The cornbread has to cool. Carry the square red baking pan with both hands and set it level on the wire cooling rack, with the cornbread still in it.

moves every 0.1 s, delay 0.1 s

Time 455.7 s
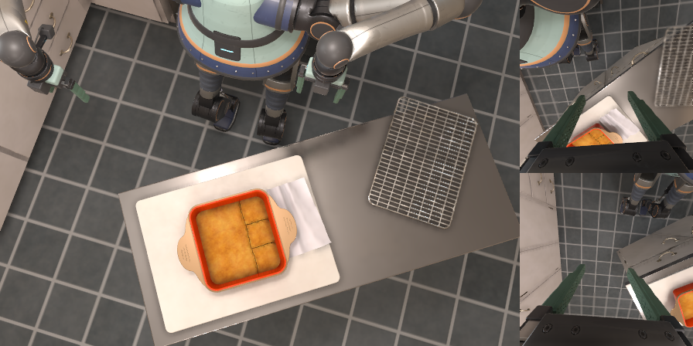C580 R384756346500600501596500471080e365708413 L536753344500600500596500472080e600698376

hold
R500502500 L500502500
R500508500e500508500 L500508500e500508500
R500515500e500516500 L500515500e500516500
R500521500e500521500 L500521500e500521500
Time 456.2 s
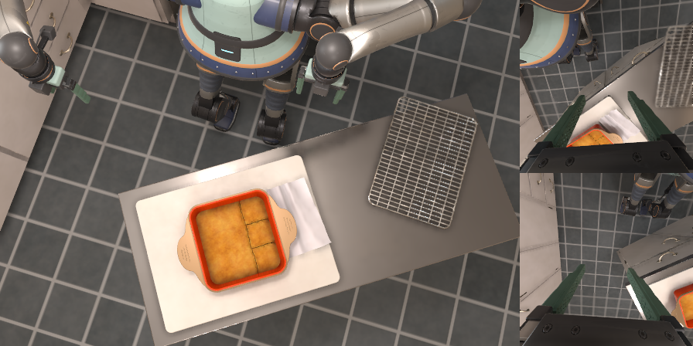C580 R384758346500600501596500471080e365709414 L536756344500600500596500472080e600699376

R500525500e499523500 L500525500e501522499
R500525500e499522500 L500525500e501521499
R500522500e500521500 L500522500e500520499
R500520500e500520500 L500520500e500520500
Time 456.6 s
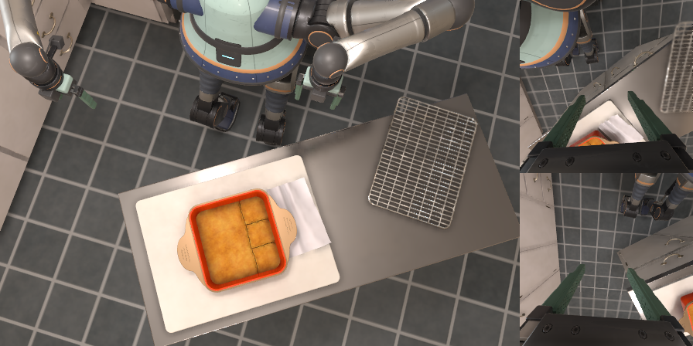C580 R384769346500600501596500471080e364718414 L536766344500600500596500472080e600708376

R500519500e500520500 L500519500e500520500
R500519500e500519500 L500519500e500520500
R500518500e501519500 L500518500e500519500
R500519500e500519500 L500519500e500520500
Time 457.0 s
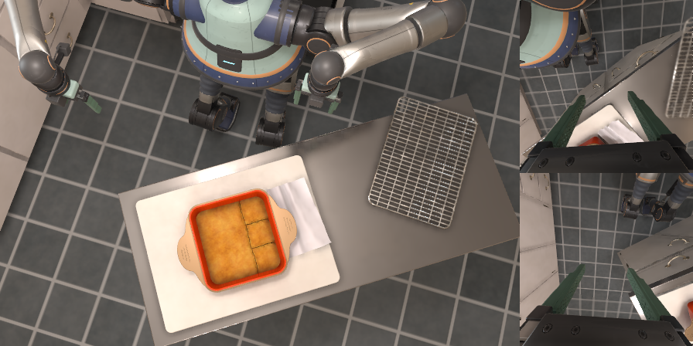C580 R384777346500600501596500471080e364727414 L536774344500600500596500472080e600717376

R500519500e500520500 L500520500e500520500
R500518500e501519500 L500518500e500519501
R500513500e502517500 L500513500e499518502
R500506500
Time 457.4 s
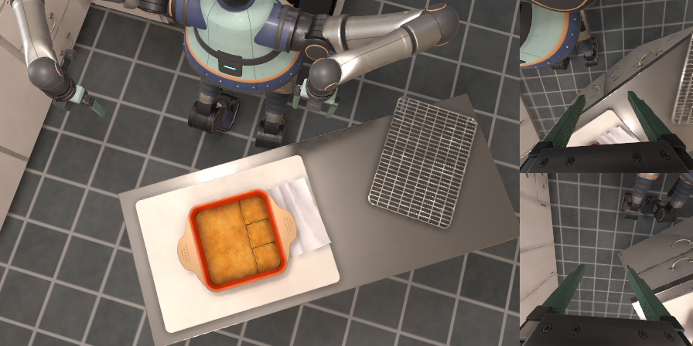C580 R384785346500600501596500471080e364736414 L536782344500600500596500472080e600726376

L500501500
hold
hold
hold
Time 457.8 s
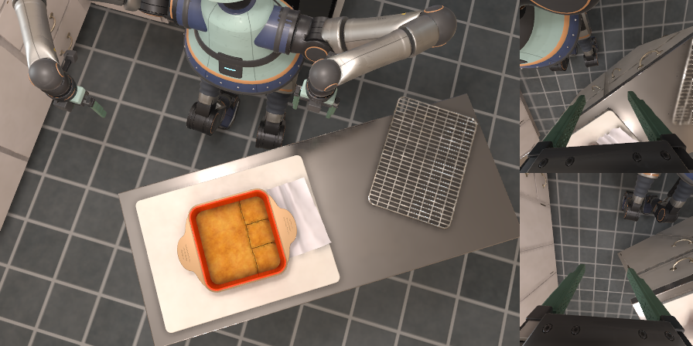C580 R384786346500600501596500471080e365738414 L536783344500600500596500472080e600728376

R504501495498501497476 L505501500500498501460
R508501488496502494500 L511502499500496503460
R513502481495502490500 L519503498499494505460
R516502477494503488500 L523504498499493505460
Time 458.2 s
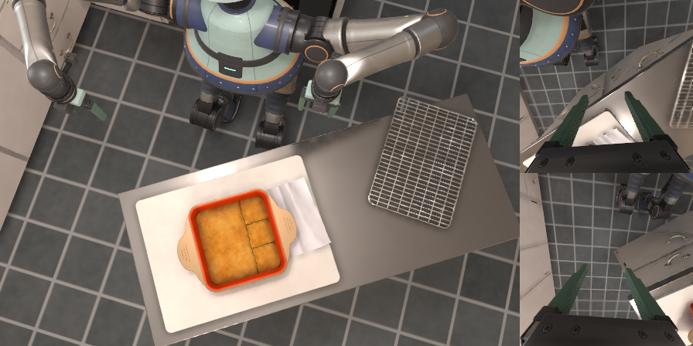C580 R387786343506600497595493469066e365738413 L540784343497600500597503476064e603732376

R515501480494503490500 L519504499500494504460
R511500485495502493500 L514502499500496502460
R508500488497501495500 L512501499499497501460
R507501488497501495500 L511501499499498501467e504528491
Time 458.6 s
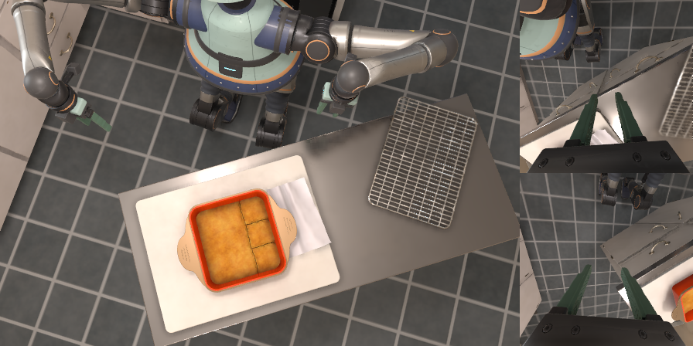C580 R392787335519598489592478467056e364740410 L547785343491600498598509484028e611751374

R508501488497501495500 L511502499500498501500e503515502
R508500487496501494500 L511501500500497502500e504503518
R514500479495502491500 L518501499500495503500e505492540
R520500470493503487500 L525503498500494504500
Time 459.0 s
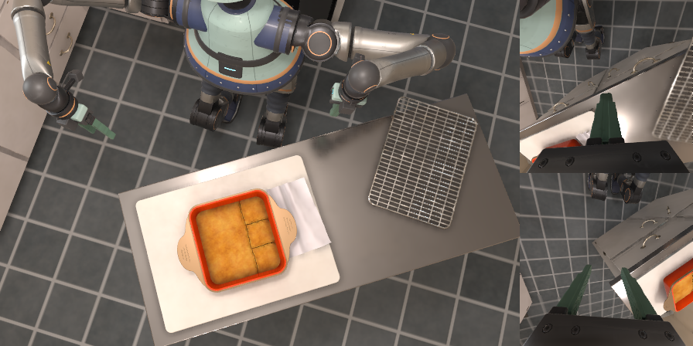C580 R396787329527595484589469467056e364741408 L552785343488599498599512488000e613759376

R524500463492504485500 L530503498500493505500
R526499460491504485500 L532503498499492506500
R527499458490504484500e504506481 L533503497499492506500
R527499458490504484500 L533503497499493505500
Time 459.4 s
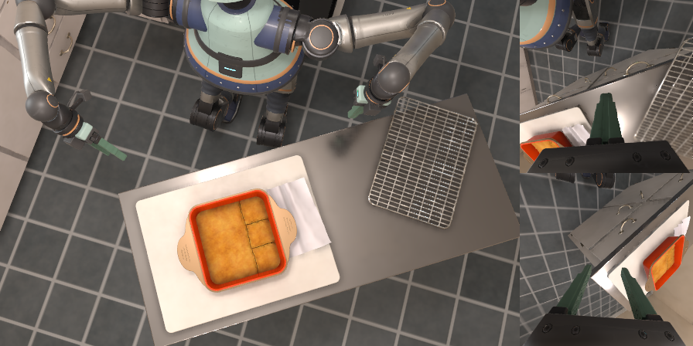C580 R407787313546584471578446468056e365743401 L566787342480598495598520499000e613756398

R526499458491505484500 L532503497499493504500
R526499458491505484500 L532503497499493504500
R526499459490504484500 L532503497500493505500
R526500460490504484500 L532504498500492505500
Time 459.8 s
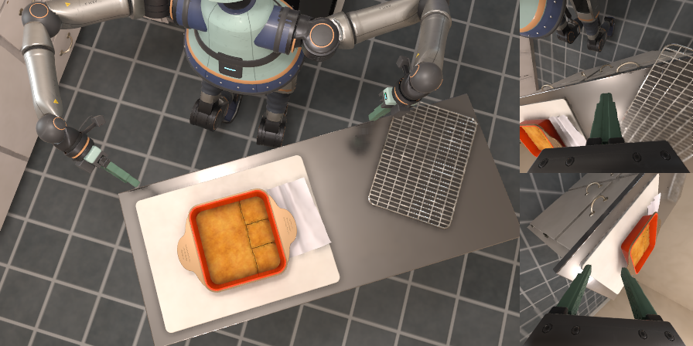C580 R418787294561566457561426471056e367748391 L580788341474596492596527508000e612758409

R525500461490505484500 L533505497499492505500
R523500463490505484500 L532506497499492505500
R522501465490504484500 L532508497499491506500
R521502468490504484500 L531510497499490506500
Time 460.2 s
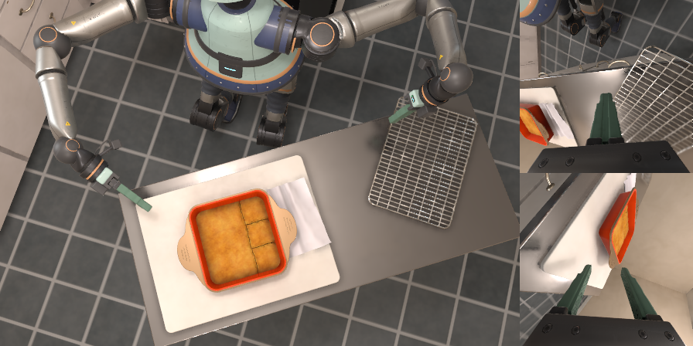C580 R429787278571544445539410480056e370758382 L594791340467593488591535520000e611760414

R520503471490504483500e510542483 L528512497499490506500e499502503
R518504475491504484500e513548484 L523513497500490507500
R514505479492504485500e514549490 L517515497500491507500
R511504483492504486500e516544491 L512515498499492505500
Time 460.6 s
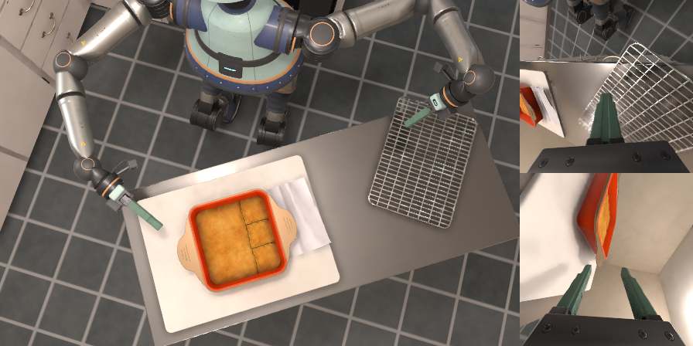C580 R437788266576518437516402491056e375775374 L606796338459589482583545533000e610762416

R508504489493503489500e514536496 L506512499499493504500
R506505493495503492500e512529498 L503510499500495503500
R502502496497502495500 L501506499500497502500
R501501499
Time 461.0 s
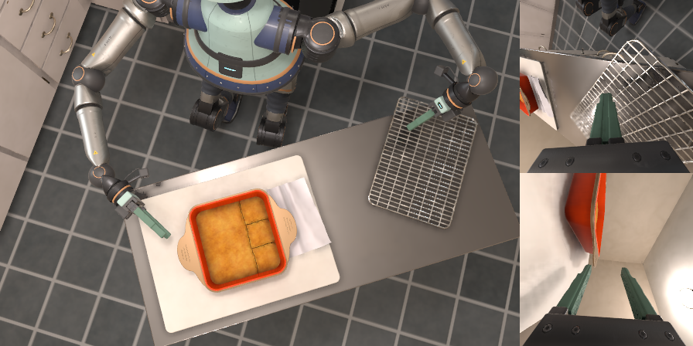C580 R441790261574501433501400499056e381791371 L608801338456587477577550539000e610764417

hold
hold
hold
L500502500
L500505500
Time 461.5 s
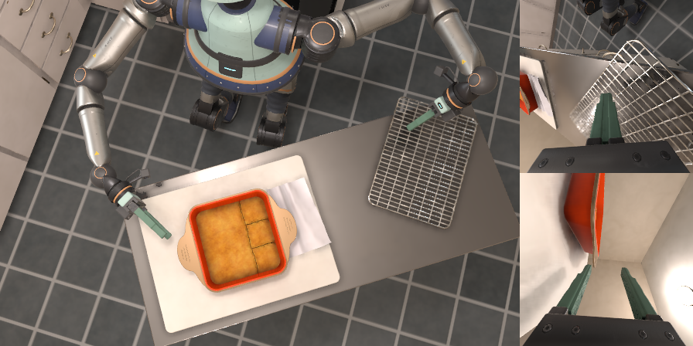C580 R441790261574500433500400500056e382793371 L608801338456587477577550540000e610765417

L500506500
L500506500
L500505500
L500505500
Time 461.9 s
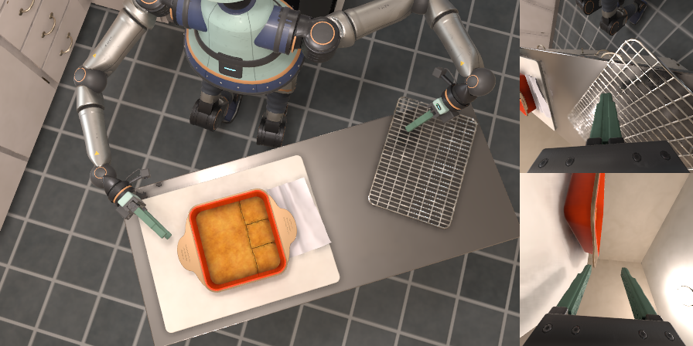C580 R441790261574500433500400500056e382793371 L608804338455587477577550540000e609765418

L500506500
L500506500
L500506500
L500506499
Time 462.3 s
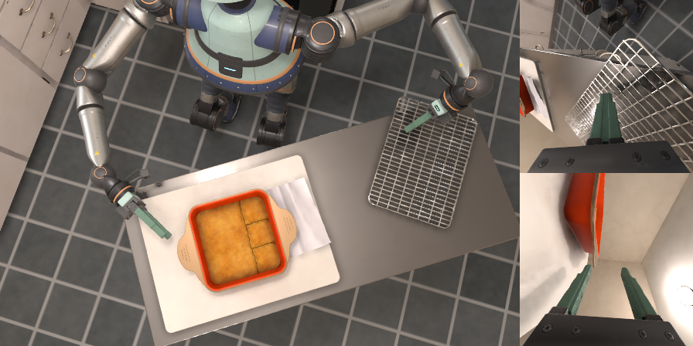C580 R441790261574500433500400500056e382793371 L608806338456587477577550540000e609766418

L500506500
L500500500
hold
hold
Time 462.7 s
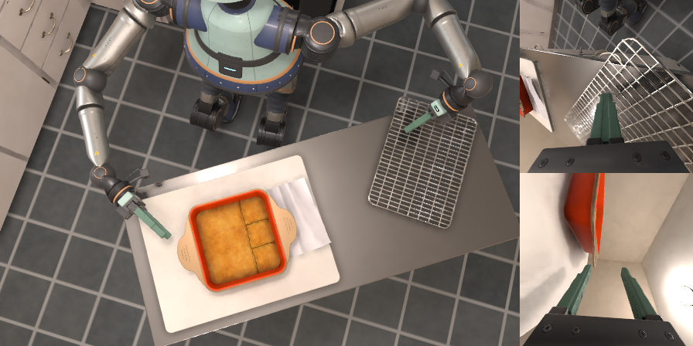C580 R441790261574500433500400500056e382793371 L608807338456587477577550540000e609766418

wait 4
L500501500
L499502499
L496504498500499500500
L492504496500498500500
L488503494500497500500
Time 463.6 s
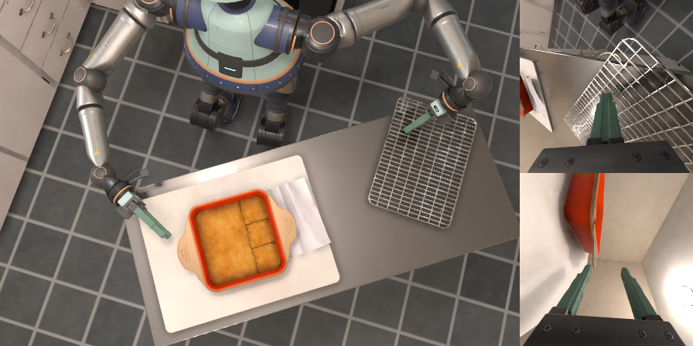C580 R441790261574500433500400500056e382793371 L608807338456586476577550540000e609766418

L484503491500496500500
L480503489501496500500
L477503489501495500500
L476503489500495501500
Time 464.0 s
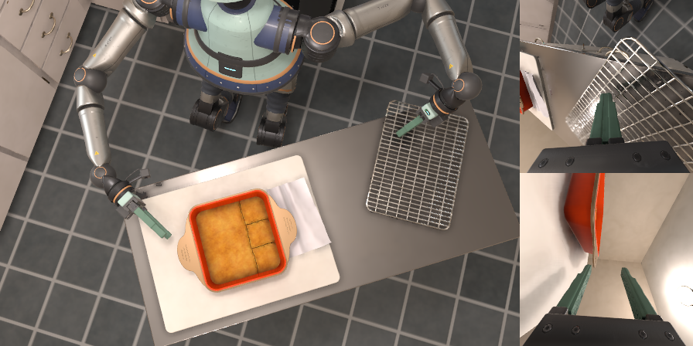C580 R441790261574500433500400500056e382793371 L601807334457587474575550544000e609765419

L476503489500495501500
L476503489500495501500
L475503489500495500500
L475503490501495500500
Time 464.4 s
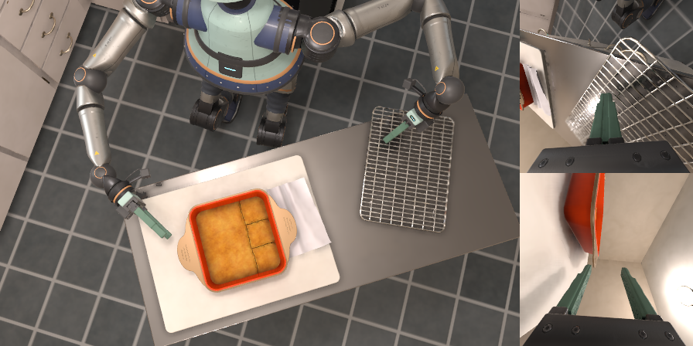C580 R441790261574500433500400500056e382793371 L592807330459587471571550550000e609764418

L475503490501495501500
L475503490500495501500
L475503491500495501500
L475503492501495501500
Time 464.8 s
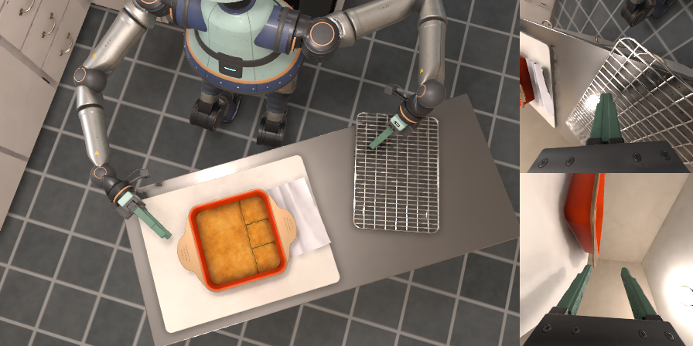C580 R441790261574500433500400500056e382793371 L582807326462587467567550555000e610763416

L475503492501495500500
L477503492500495500500
L480503494500496501500
L484503495501497501500
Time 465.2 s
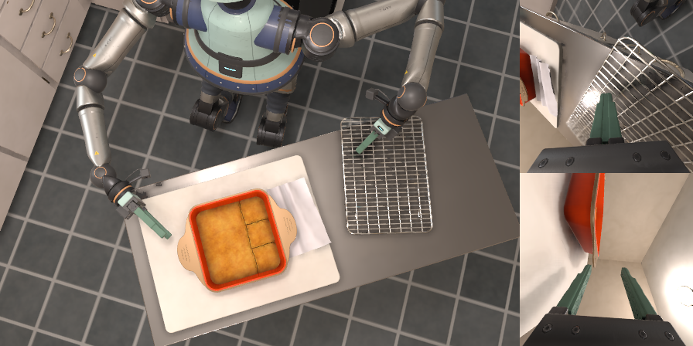C580 R441790261574500433500400500056e382793371 L572807322465587464562550561000e611760413

L487503496501498501500
hold
hold
L498503500
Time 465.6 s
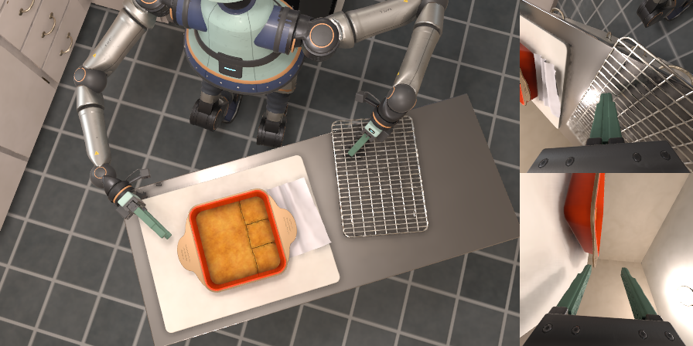C580 R441790261574500433500400500056e382793371 L567807320466586463559550563000e611759410

hold
L500499500500500500500
L499493500
L499485499
L500478490500502500500
L501475480500503500540
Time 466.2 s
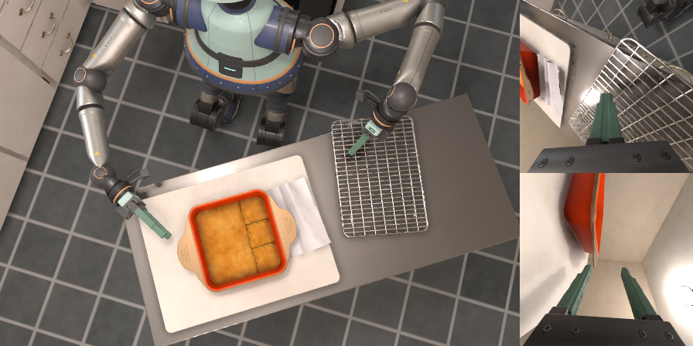C580 R441790261574500433500400500056e382793371 L567804320466586463559550563000e611759410

L495479472498497503540
L489485469495490505540
L486489470492487507540
L485492473489488508537
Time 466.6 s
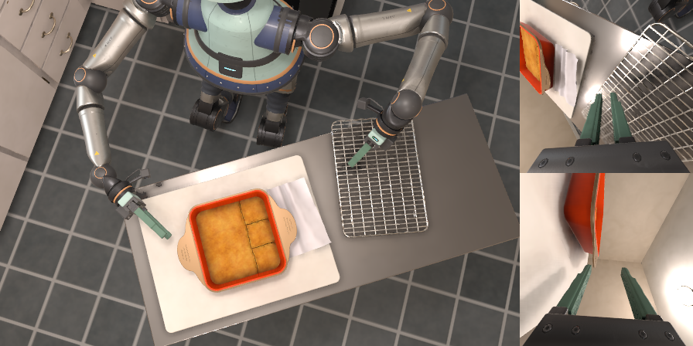C580 R441790261574500433500400500056e382793371 L565795309465584459555554564019e614759399

L486493476487489509500
L485494477486490509500
L485495478485492509500
L485495479485493508500e501503499
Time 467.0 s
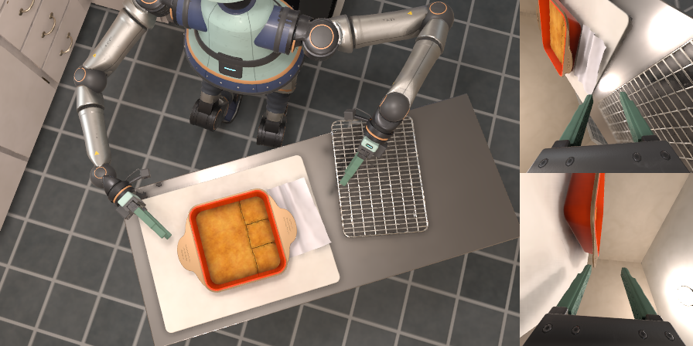C580 R441790261574500433500400500056e382793371 L558792298464570439536571560055e614759398

L485495480485494508500
L483495480484495508500
L482496480484497509500
L482496481483499509500
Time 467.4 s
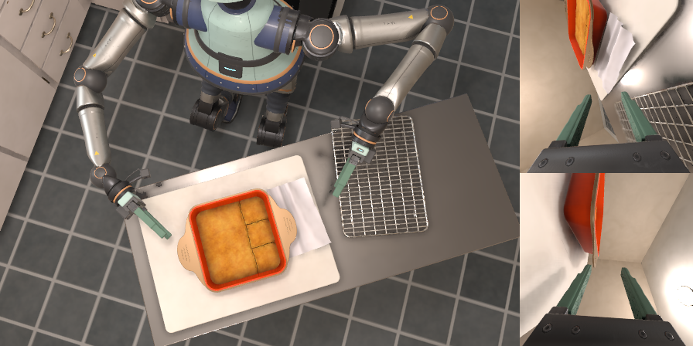C580 R441790261574500433500400500056e382793371 L551790289463549422522587544056e614760395

Re500500500 L481496483483502508500e503530484
Re500500500 L480496485484504508500e501533483
L482497487487506507500e499527485
L485500491490508506500e498524489
